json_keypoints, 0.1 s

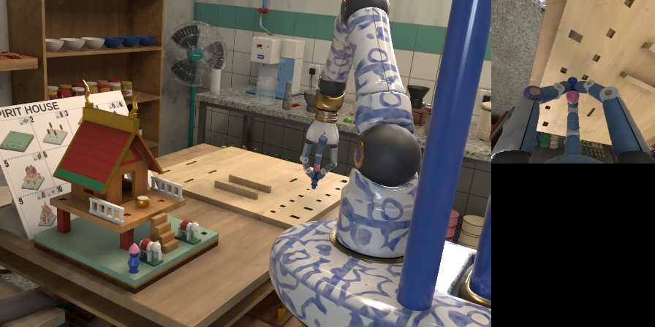R 365 -402 96, 4 3 -100, 99 -10 4, 10, tips 0 -13 146, 10 6 146, -12 6 146. Base. Camera -202 898 555, 50 -81 -30, -84 -54 8
{"arm": {"points": [359.5, -405.4, 215.8, 350.0, -400.4, 95.3, 379.5, -403.4, 96.5], "thumb": [0.0, -13.3, 145.9], "index": [10.5, 5.7, 145.8], "middle": [-11.6, 6.4, 145.9]}, "base": [0.0, 0.0, 0.000]}

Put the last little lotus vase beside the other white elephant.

{"arm": {"points": [376.1, -347.4, 225.5, 371.3, -343.0, 105.3, 391.2, -344.8, 106.1], "thumb": [0.0, -6.4, 142.8], "index": [0.7, 0.5, 140.1], "middle": [-1.5, 1.2, 140.8]}, "base": [0.0, -0.1, 0.000]}
